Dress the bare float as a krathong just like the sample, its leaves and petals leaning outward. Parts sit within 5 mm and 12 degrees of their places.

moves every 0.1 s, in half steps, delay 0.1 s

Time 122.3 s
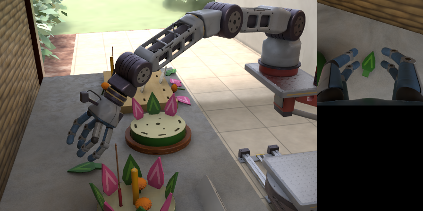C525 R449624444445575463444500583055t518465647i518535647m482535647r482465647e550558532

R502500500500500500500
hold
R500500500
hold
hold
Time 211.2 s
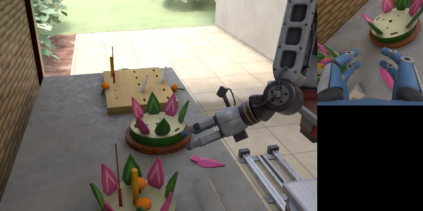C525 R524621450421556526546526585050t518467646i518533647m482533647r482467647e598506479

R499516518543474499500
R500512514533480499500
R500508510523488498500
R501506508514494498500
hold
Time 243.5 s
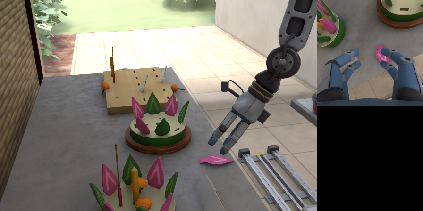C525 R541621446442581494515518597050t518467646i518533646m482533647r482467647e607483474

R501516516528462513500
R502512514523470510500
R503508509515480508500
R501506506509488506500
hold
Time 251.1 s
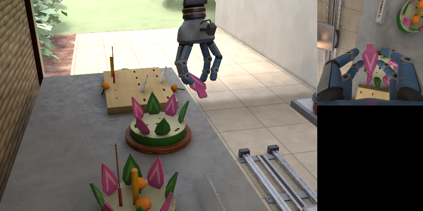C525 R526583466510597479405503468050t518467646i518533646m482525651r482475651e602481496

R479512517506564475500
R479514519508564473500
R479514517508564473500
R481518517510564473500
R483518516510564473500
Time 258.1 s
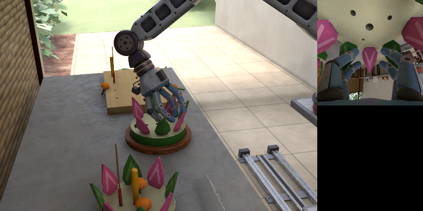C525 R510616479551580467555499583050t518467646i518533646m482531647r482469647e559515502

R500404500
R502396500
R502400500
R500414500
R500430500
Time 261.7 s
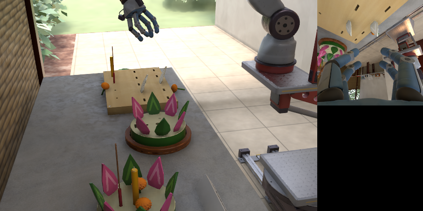C525 R489583590551580467556499583050t518467646i518533646m482531647r482469647e547504613

hold
hold
hold
hold
R494506509497498504500m500502500r500498500
R487514520495496507500
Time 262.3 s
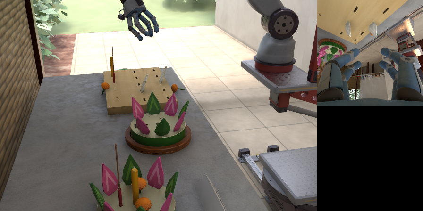C525 R488583591550580467555500583050t518467646i518533646m482531647r482469647e547504614

R474526538489492517500
R461538553484488526500
R452548571478482539500
R445556580476478549500
R446556583475474555500
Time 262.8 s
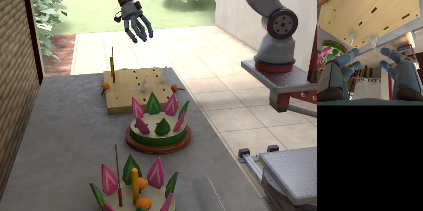C525 R480592603537584461544521587050t518467646i518533646m482533647r482467647e545506623

R445556578477472557500
R447554579478472559500
R447554579480472562500
R449556579482474562500
R447558579486474561500
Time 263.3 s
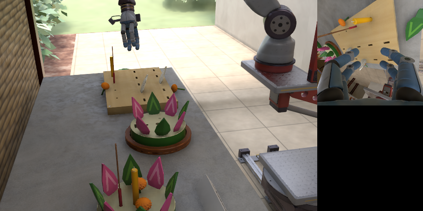C525 R465606623504586449504551586050t518467646i518533646m482533647r482467647e545509636

R447556577489476557500
R450552573492480551500
R455546564495486542500
R463538551497490532500
R474526534499492520500
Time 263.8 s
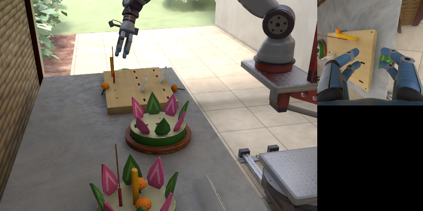C525 R453618641478578442468551580050t518467646i518533646m482533647r482467647e541520649

R484516522500496512500
R492506511
hold
hold
hold
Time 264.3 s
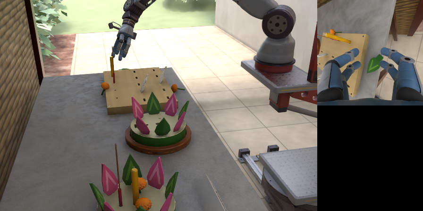C525 R450621645473576441462548579050t518467646i518533646m482533647r482467647e540522651

hold
hold
hold
R500500498
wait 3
R502506498
R503512494
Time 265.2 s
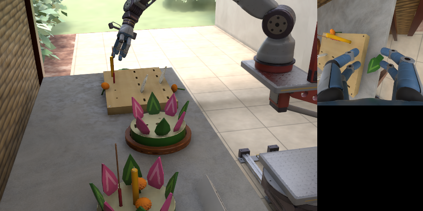C525 R450621644473576441462548579050t518467646i518533646m482533647r482467647e540522651

R506524491
R506532491500500502500
R503540494
R500538498
R499532496
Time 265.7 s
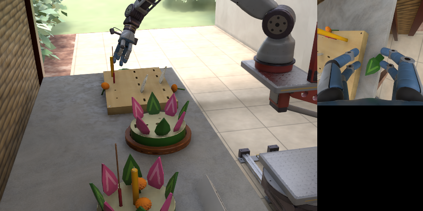C525 R451629643473576441461548579050t518467646i518533646m482533647r482467647e539525651

R497522493
R491510482
R486502473
R486500463
R490500462
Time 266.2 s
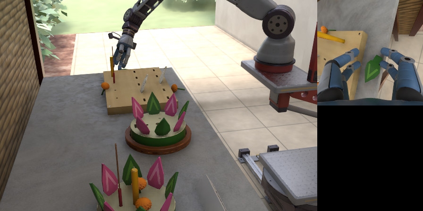C525 R448632637473576441462548579050t518467646i518533646m482533647r482467647e536527649

R496500463
R499500465
R502500474
R503500484
R501500494
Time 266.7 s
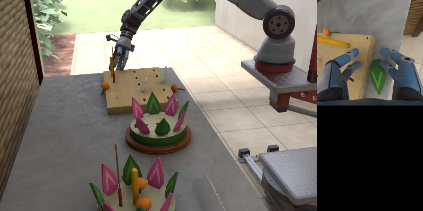C525 R448632630473576441462548579050t518467646i518533646m482533647r482467647e536526645

R501500496
hold
hold
hold
R500490500
R500478500
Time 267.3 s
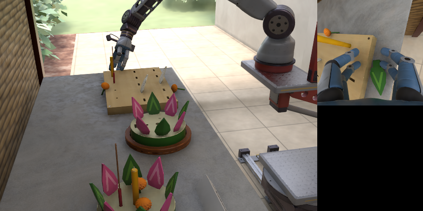C525 R448631630473576441462548579050t518467646i518533646m482533647r482467647e536525644

R504462501500506500500
R508454499500514498500
R523454496502528498500
R538466492502540498500
R550478492502548498500
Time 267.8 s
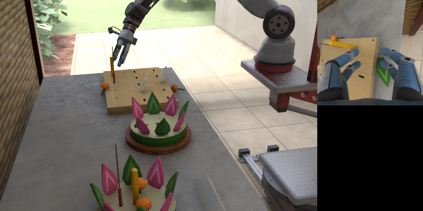C525 R452622629464577447476547585050t518467646i518533646m482533647r482467647e544512641

R552492492500546500500
R548500493498540502500
R541504495498532502500
R531504497500522502500
R523504498500512500500
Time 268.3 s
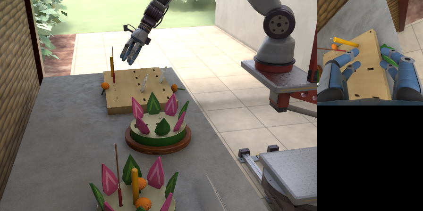C525 R463622628448576462505548588050t518467646i518533646m482533647r482467647e553501636

R510504500500506500500
hold
hold
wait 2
R500504500
R500510502
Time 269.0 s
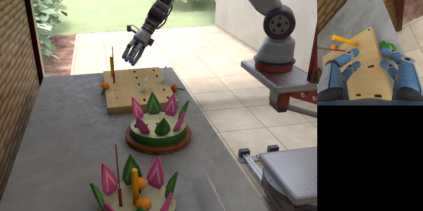C525 R464622628447576462506548588050t518467646i518533646m482533647r482467647e554500636

R501520504
R501528504498500500500
R500536502
R500536502
R498530502
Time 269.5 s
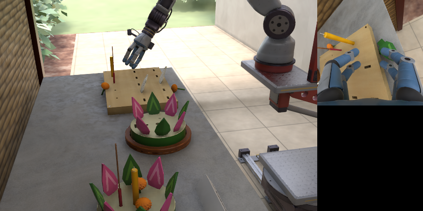C525 R464628629447576462506549587050t518467646i518533646m482533647r482467647e550504637

R497522504
R491512509
R487504518
R484500522
R484498522
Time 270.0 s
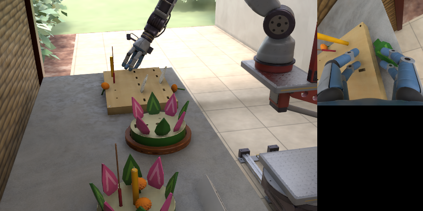C525 R462632632447576462506548587050t518467646i518533646m482533647r482467647e548507640

R487500516
R490500511
hold
hold
hold
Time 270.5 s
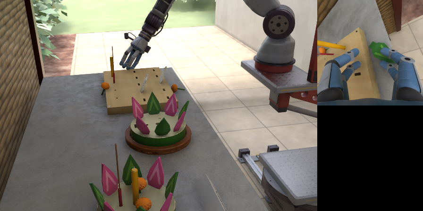C525 R460632634447576462506549587050t518467646i518533646m482533647r482467647e547508641

hold
hold
R500490500
R500480500502498500500
R500468502503492505500
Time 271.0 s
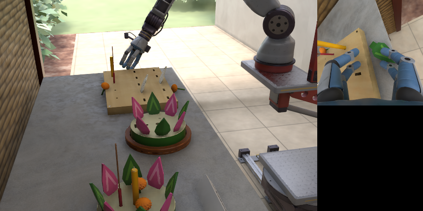C525 R460630634447576462506548587050t518467646i518533646m482533647r482467647e548507640

R500468502504484511500
R497474508506472523500
R496486512509460532500
R495494515510454538500
R494498515511452542500
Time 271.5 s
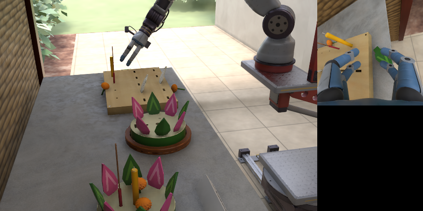C525 R459624636444568452474540588050t518467646i518533646m482533647r482467647e549508645

R494500515513456545500
R494502515513458545500
R494500513513464543500
R494502513510470538500
R496502510509476532500
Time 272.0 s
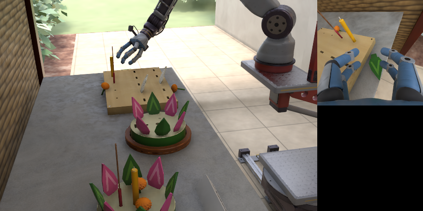C525 R458624639440553440436513575050t518467646i518533646m482533647r482467647e547515653

R496504510508480526500
R497502508505488519500
R497502506502494511500
R498500502501496506500
R500500500500498502500
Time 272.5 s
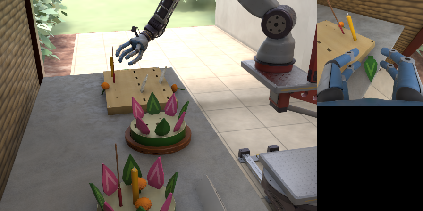C525 R457624640440547435427500568050t518467646i518533646m482533647r482467647e545519656

R500500500
hold
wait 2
R500506500500502498500
R500516498501502496500
R500528498499502496500
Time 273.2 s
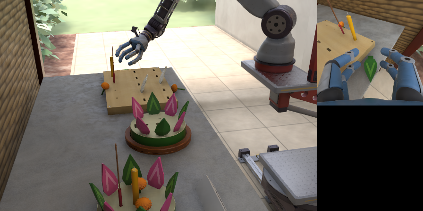C525 R457626640440547436427501569050t518467646i518533646m482533647r482467647e545519656

R498538498499502496500
R498540498
R500534498
R500524500
R500514500
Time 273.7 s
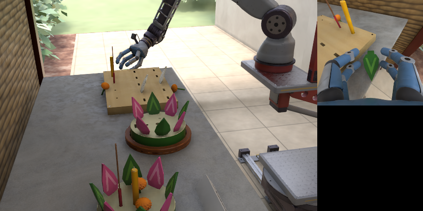C525 R457634640440548436428503569050t518467646i518533646m482533647r482467647e542525657

hold
R500502500
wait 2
Rr500511501
Rm500488500r500508502
Rm500492503r500509502
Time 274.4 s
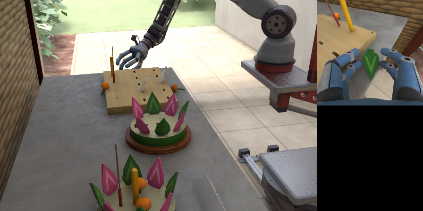C525 R457635640440548436428503569050t518467646i518533646m482531647r482474648e541525657

Rm500492502r500511500
Rm500492502r500512500
Rm500491501r500513498
Rm500490501r500513498
hold
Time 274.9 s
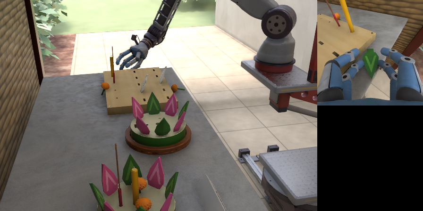C525 R457634640440548436428502569050t518467646i518533646m482527651r482476650e541525657

Rm500489499
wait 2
R500494498m500491498
R500478498
R500450498502500500500
R501424496506498501500m499489498r500511497
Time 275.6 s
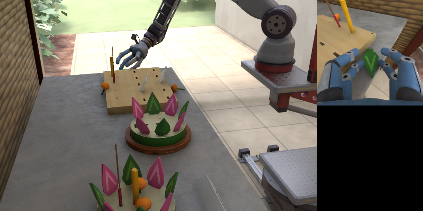C525 R457630640440548436428502570050t518467646i518533646m482528652r482477651e543522656

R503400484515492506500m499488498
R505386468522486512500m499488498
R511384445530482515500
R514394427534480516500
R517406409536476516500
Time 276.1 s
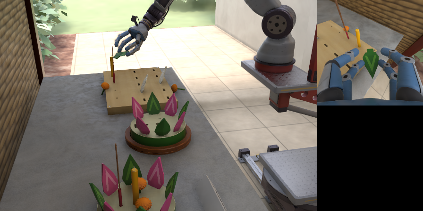C525 R458606632442555440422485561050t518467646i518533646m482528652r482477651e556501643

R518416400538474518500
R519428392540472519500
R522438388542470519500
R522446386542468517500
R523450384540466517500
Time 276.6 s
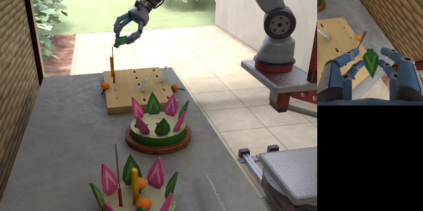C525 R463588607446566447416456531050t518467646i518533646m482528652r482477651e570486624

R523458382540464515500
R523464382542464515500
R521468382542462515500
R521472380541460513500
R521478380539458510500
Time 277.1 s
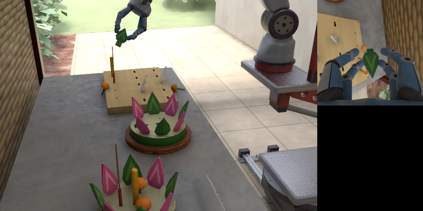C525 R468578575453578458421442481050t518467646i518533646m482528652r482477651e579481610

R523482380539458510500
R523488380539458510500
R524492378539456510500
R522496378537454508500
R522502378536454506500
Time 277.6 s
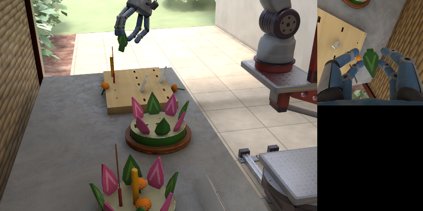C525 R473575547460586469439449439050t518467646i518533646m482528652r482477651e579483597

R522508378534454503500
R524512378534454503500
R524520378532456503500
R524528378530456501500
R522540378529456499500
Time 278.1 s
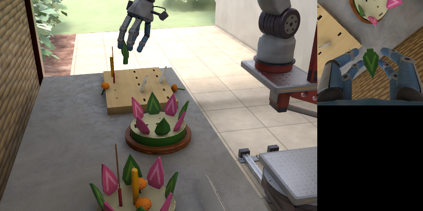C525 R478578517468593481470471409050t518467646i518533646m482528652r482477651e572492578

R521548382527456498500
R520564390525458498500
R518578402521462497500
R514590423519466497500
R511590445514472498500
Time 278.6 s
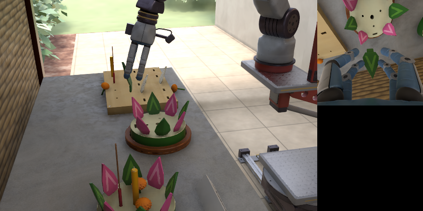C525 R483596488476597492508494400050t518467646i518533646m482528652r482477651e564511557

R505580468511478498500
R501568484509484497500
R499546494
R500530498
R502512500
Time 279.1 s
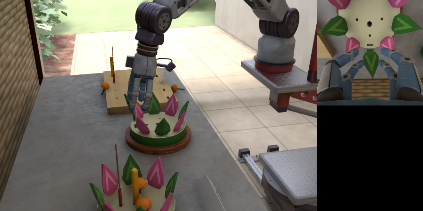C525 R484611484478598496519500402050t518467646i518533646m482528652r482477651e560521551

hold
R500500500
hold
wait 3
R502502502498498500500
R503504505496500499500
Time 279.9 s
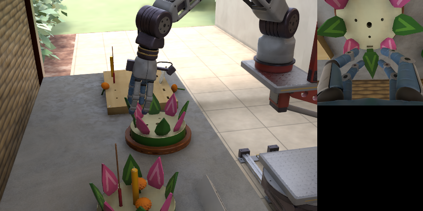C525 R484612484478598495519500402050t518467646i518533646m482528652r482477651e560520551

R505506507492500499500
R507508507490500496500
R505508507492500497500
R501506504
R498504500
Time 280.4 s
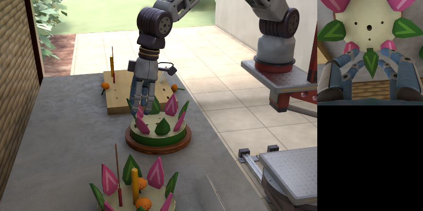C525 R485613485480597490519494402050t518467646i518533646m482528652r482477651e561518554

R496504499
R496506499
R498510500
R500512500
R500512500
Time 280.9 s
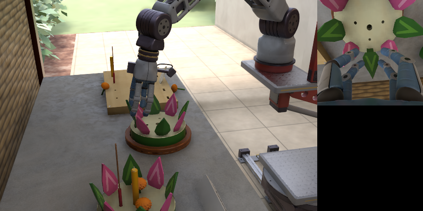C525 R485615485480597490519494402050t518467646i518533646m482528652r482477651e560519553

R500512500
R500514500
R502514500
R500512500
R500510500
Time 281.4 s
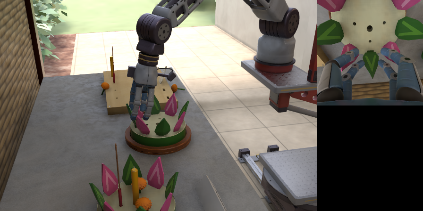C525 R485618485480597490519494402050t518467646i518533646m482528652r482477651e559520553

hold
hold
hold
Rm500507500r500491500
Rm500509499
Rr500491500
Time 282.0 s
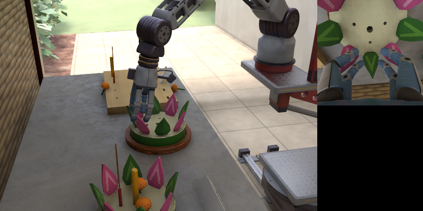C525 R485619485480597490519494402050t518467646i518533646m482530652r482474650e559520553

Rm500505498r500493498
Rm500502498
Rm500499498r500499498
Rm500497499
Rm500497499
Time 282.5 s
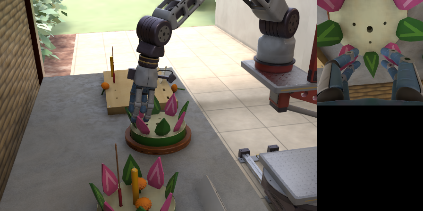C525 R485619485480597490519494402050t518467646i518533646m482536649r482466648e559520553

Rm500499498r500500499
Rr500499499
Rr500499499
hold
hold
R500488500m500499499r500501499
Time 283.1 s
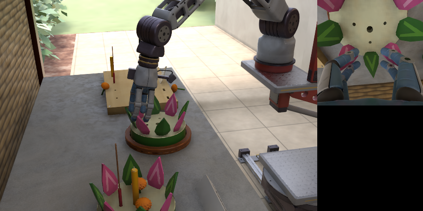C525 R485619485480597490519494402050t518467646i518533646m482534647r482466647e559520553

R500474502
R503456507506496503500
R506444515511490506500
R513432534521480509500
R517426559528472513500
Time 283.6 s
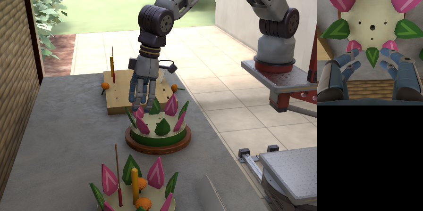C525 R486606490476597497529504404050t518467646i518533646m482533646r482467646e563514555

R524428577538464514500
R527432585542458515500
R526442587546454514500
R526450591547452512500
R526458589547450510500
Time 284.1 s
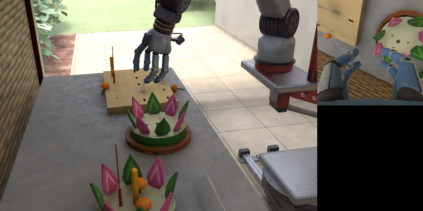C525 R492592510464592518556536426050t518467646i518533646m482533646r482467646e575499563

R526462587545450507500
R527470585546450505500
R527474585546448503500
R527480585545448499500
R525484587545448497500
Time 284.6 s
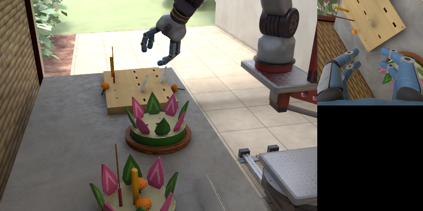C525 R499584534448580531579558481050t518467646i518533646m482533646r482467646e586487574

R523492587543448497500
R525496587543446495500
R525504587542446493500
R525512587540446492500
R525524587540446490500
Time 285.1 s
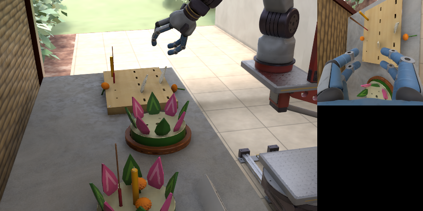C525 R505584554438572532578552534050t518467646i518533646m482533646r482467646e595479587

R523536583540446490500
R522552578538446488500
R519566570536446488500
R514582561535446485500
R512592549535446485500
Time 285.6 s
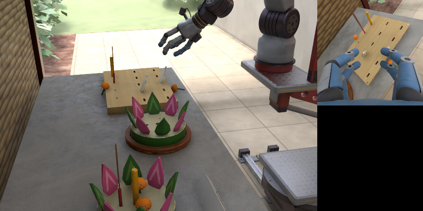C525 R510600574433571522551522583050t518467646i518533646m482533646r482467646e596477593

R508596536531450487500
R506592523526456488500
R504582513520464489500
R503566507513474492500
R500546502509482495500
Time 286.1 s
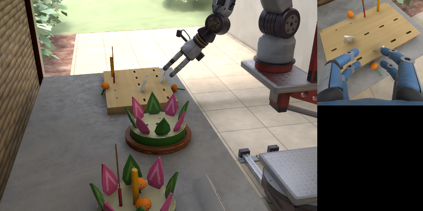C525 R512619578434574514524503597050t518467646i518533646m482533646r482467646e582484588

R498528502505490497500
R500514500502494498500
hold
R500500500
hold
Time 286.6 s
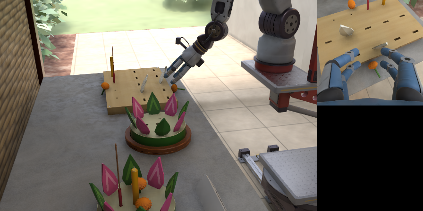C525 R512623578434574513519500598050t518467646i518533646m482533646r482467646e578486586

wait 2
R502506502t500503500i500497500m500497500r500503500
R503514507i500495500m500495500r500505500
R505526509t500501500i500499500m500499500r500500501
R505536509t500501500i500498500m500498500r500501500
R503540507i500501500m500500501
